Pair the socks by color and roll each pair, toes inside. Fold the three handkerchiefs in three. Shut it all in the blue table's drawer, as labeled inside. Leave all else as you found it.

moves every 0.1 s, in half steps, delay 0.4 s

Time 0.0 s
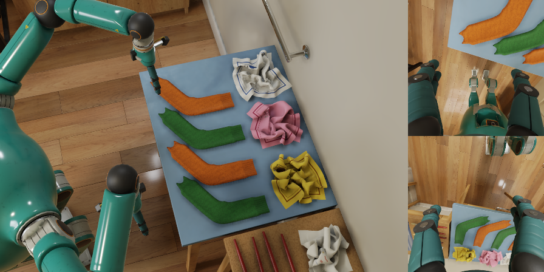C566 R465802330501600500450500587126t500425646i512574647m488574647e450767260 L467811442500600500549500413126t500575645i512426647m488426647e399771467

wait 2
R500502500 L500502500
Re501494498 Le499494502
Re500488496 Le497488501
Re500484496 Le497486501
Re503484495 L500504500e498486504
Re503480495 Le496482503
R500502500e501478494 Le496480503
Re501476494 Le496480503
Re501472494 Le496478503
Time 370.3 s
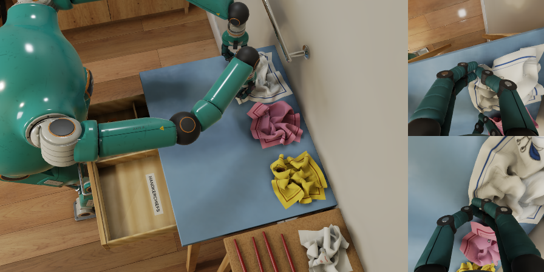C566 R548843441506600503583494555000t500497645i512500647m488502646e499786380 L541841481506600500600494496000t500507647i512495647m488495648e467764499

Rm500501500
Rm500501500
Rt500499500i500501500
hold
hold
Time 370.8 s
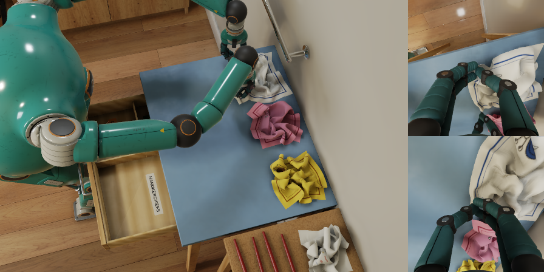C566 R547842441506600503583493555000t500496645i512503646m488503647e499785380 L541840481507600499600493497000t500507647i512495647m488495648e467764500

Rt500500499m500500499
Rt500500499
Ri500501500
Ri500501500
R502500501500502500500t500495501i500505501m500505501
R506500501499504502500t500484502i500516502m500516502
R511500504499508502500t500478501i500521501m500518501
R511502506499510502500t500481500i500519500m500519500
R511504506500508500500t500489500m500512500
R511504506500508500500
R511506506500510500500i500502500
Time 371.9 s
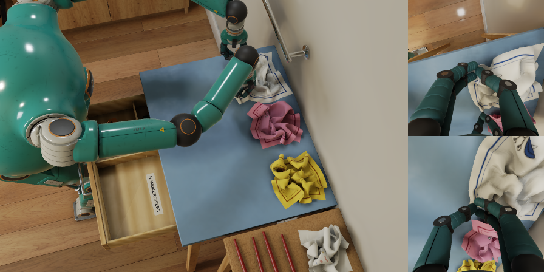C566 R548842441505600503584494553008t500487645i512512647m488512647e498785382 L541840481507600499600493497000t500507647i512495647m488495648e467764500

R509508505500510500500
R508510502500508500500t500501500
R507512504501508498500
R507514504501508498500
R506516501500506500500
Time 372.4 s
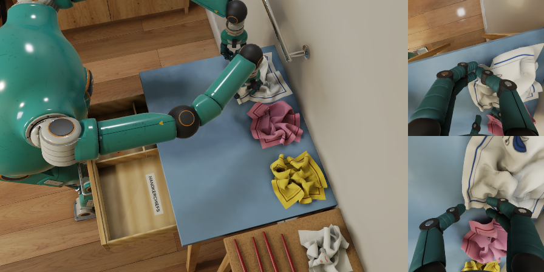C566 R551843443504600502589495545037t500472645i512527647m488526647e497784387 L541840481507600499600493497000t500507647i512495647m488495648e467764500

R504516502
R502516501
R501514498
R498510499
R500506500
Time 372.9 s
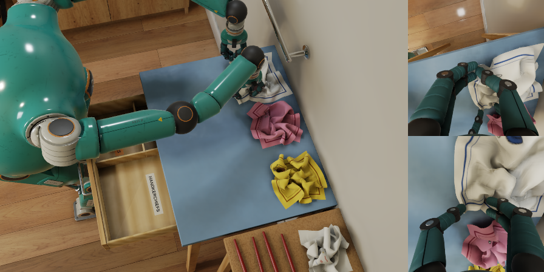C566 R553847443505600502592495540036t500473645i512527647m488526647e496785391 L541840481507600499600493497000t500507647i512495647m488495648e467764500

R500504500
hold
Rt500499501
R500504500t500495501i500503500m500503500
R498506499499500502500t500485501i500512500m500512500
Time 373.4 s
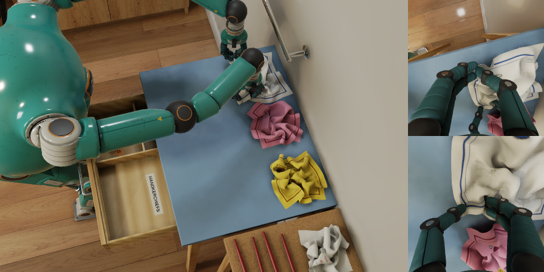C566 R553849443505600502592495540036t500473645i512527647m488526647e495786391 L541840481507600499600493497000t500507647i512495647m488495648e467764500

R496506498498500504500t500476500i500517500m500517500
R495506497t500475499
R493506496499500502500t500480499
R495504497t500488499 L500500500
R494504499t500495499
R495504497499500502500t500504501i500498500m500498500
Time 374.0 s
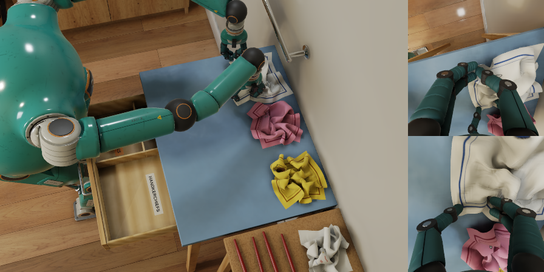C566 R552849443503600501592497540063t500458646i512539647m488539647e495786392 L541840481507600499600493497000t500507647i512495647m488495648e467764500

R495502497t500512501i500495500m500495500
R495502497t500516501i500492500m500492500
R495502497t500514500i500493499
R496504495500502500500t500508500m500495499
R496504498t500506500i500496500m500495500
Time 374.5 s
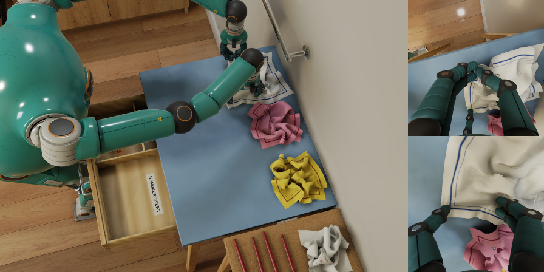C566 R550850442501600501592499540079t500446645i512543647m488543647e495786391 L541840481507600499600493497000t500507647i512495647m488495648e467764500

R496504498499500502500i500497500m500496500
R496504498t500502500i500497500
R496502498t500502500m500498500
Rt500501500i500498500
hold
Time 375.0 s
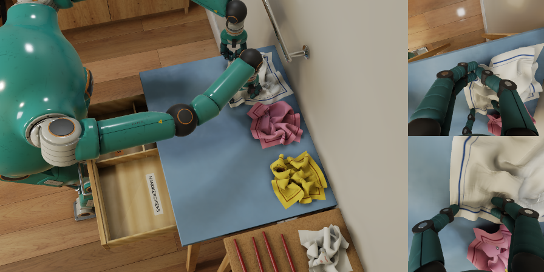C566 R549850442501600500592499539056t500461645i512534646m488534646e496787389 L541840481507600499600493497000t500507647i512495647m488495648e467764500

hold
R498502499t500499500i500500501
R496502498t500496501i500506501m500505501
R495504497t500491500i500512500m500511500
R495504497t500490500i500513500m500513500
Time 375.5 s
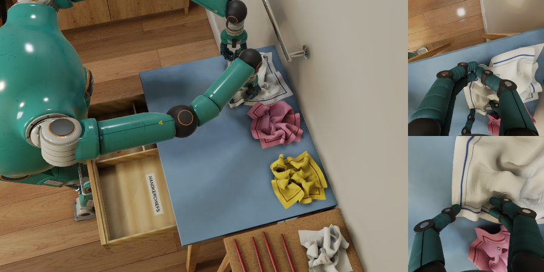C566 R548850441500600500592500540051t500463645i512531646m488532646e496787388 L541840481507600499600493497000t500507647i512495647m488495648e467764500

R495504497t500491500i500512500m500512500
R495504497t500494500i500509500m500510500
R495502497t500495500
R495502497i500505499m500505499
R496502498
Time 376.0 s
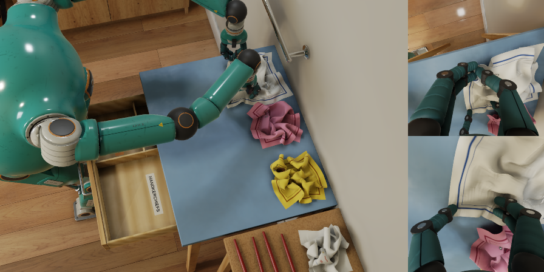C566 R547850441500600500592499539072t500455645i512543647m488543647e497788386 L541840481507600499600493497000t500507647i512495647m488495648e467764500

Rt500500501i500501500m500501500
Rt500506500i500496500m500495500
R500502500t500510500i500492501m500492501
R500502500500500500500t500511499i500491500m500491500
hold
Rt500506500i500494500m500493500
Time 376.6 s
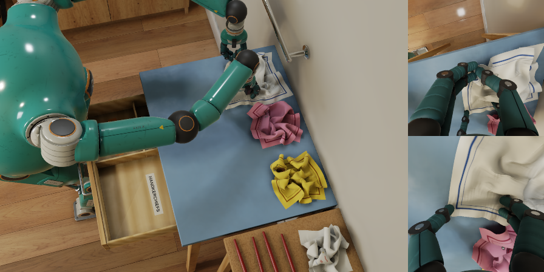C566 R546850440500600500592500539082t500451646i512550646m488550646e497789384 L541840481507600499600493497000t500507647i512495647m488495648e467764500

Rt500504500i500495500
Rm500496500
Ri500497500m500497500
Rm500497500
R500502500501500498500m500498500
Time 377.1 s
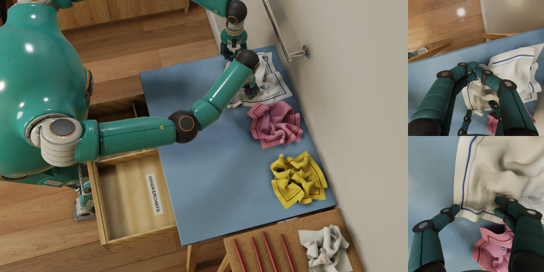C566 R546850440500600500592500539061t500462645i512541646m488541646e497789384 L541840481507600499600493497000t500507647i512495647m488495648e467764500

R498498499505500487500e508502461
R495494497512500474500
R491494495515500469500t500496501i500501500m500502500
R491494495515500469500t500486501i500509500m500510500
R493496496512500479500t500483500
R496502498t500483500
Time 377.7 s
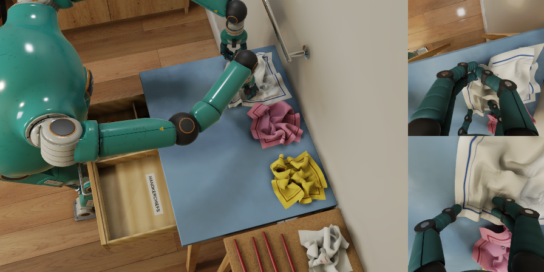C566 R546849441504600501592495539055t500465645i512537646m488536646e498789381 L541840481507600499600493497000t500507647i512495647m488495648e467764500

Rt500486500m500503500
Rt500489500
hold
hold
Rt500494500
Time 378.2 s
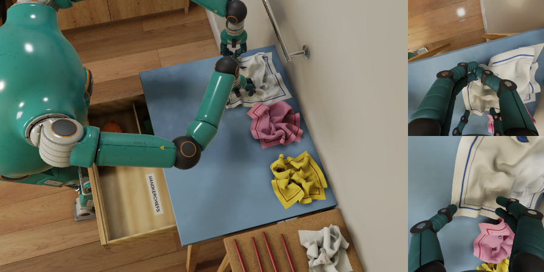C566 R545846440525596511588472538074t500454645i512545646m488545646e499792366 L541840481507600499600493497000t500507647i512495647m488495648e467764500

R498510499499500497500t500499500i500496500m500496500
R495510497504500489500t500511500i500488500m500488500
R489508494509500480500t500512500i500488500m500488500
R489508494510500478500t500512501i500488500m500488500
R491508495509500480500t500512501i500488500m500488500
R493508496507500483500t500511501i500494500m500490500
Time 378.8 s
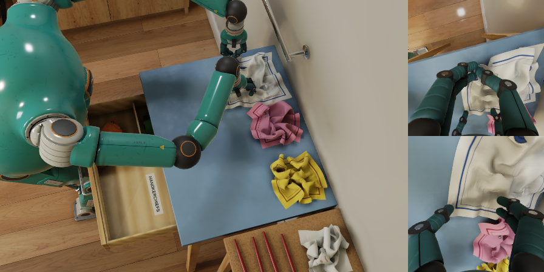C566 R545846440526596511588472538076t500451645i512543646m488544646e499792365 L541840481507600499600493497000t500507647i512495647m488495648e467764500

R493508496505500487500t500504500i500495500m500495500
R495506497t500504500i500496500m500497500
R496506498503500495500m500498500
R496506498t500500501i500498500m500499500
Rt500500501i500498500m500498500
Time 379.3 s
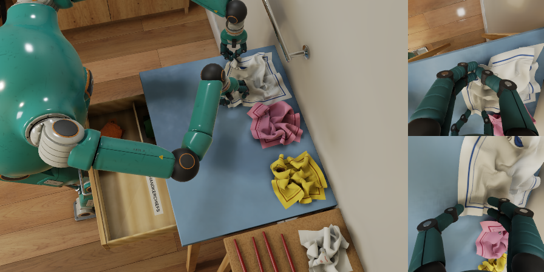C566 R543846439540590518583456535039t500471645i512528647m488527646e498795358 L541840481507600499600493497000t500507647i512495647m488495648e467764500

R503506499494500511500t500498501i500500501m500500501
R506506501488500521500t500497501i500501500m500500501e509482530
R505504503490500518500t500495502i500501500m500501500
Rt500494502
hold
